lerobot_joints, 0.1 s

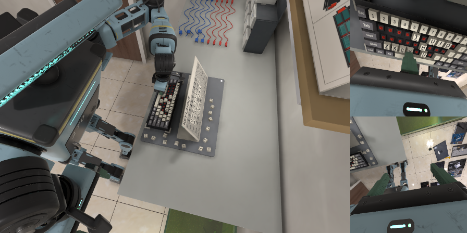R joints 19 136 36 120 141 -85 46, 344 -262 334, 0 0 -100, 0 -100 0, 110. L joints 116 64 -99 135 90 -86 72, 332 257 48, -12 0 -99, 1 -100 0, 0. Torso joints 414. Base. Camera 530 -233 770, -12 46 -88, 97 24 -1
{"right_j1.pos": 19.1, "right_j2.pos": 136.2, "right_j3.pos": 36.5, "right_j4.pos": 119.6, "right_j5.pos": 141.2, "right_j6.pos": -85.3, "right_j7.pos": 45.9, "right_grip.pos": 100, "left_j1.pos": 116.2, "left_j2.pos": 63.8, "left_j3.pos": -99.1, "left_j4.pos": 135.4, "left_j5.pos": 90.5, "left_j6.pos": -86.0, "left_j7.pos": 72.2, "left_grip.pos": 0, "t1.pos": 413.6, "forward.pos": 0.0, "left.pos": 0.0, "turn_left.pos": 0.0}

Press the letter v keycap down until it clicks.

{"right_j1.pos": 19.3, "right_j2.pos": 136.1, "right_j3.pos": 36.5, "right_j4.pos": 119.6, "right_j5.pos": 141.3, "right_j6.pos": -85.5, "right_j7.pos": 45.9, "right_grip.pos": 100, "left_j1.pos": 119.4, "left_j2.pos": 64.2, "left_j3.pos": -97.4, "left_j4.pos": 135.9, "left_j5.pos": 94.3, "left_j6.pos": -88.0, "left_j7.pos": 71.9, "left_grip.pos": 0, "t1.pos": 413.4, "forward.pos": 0.0, "left.pos": 0.0, "turn_left.pos": 0.0}
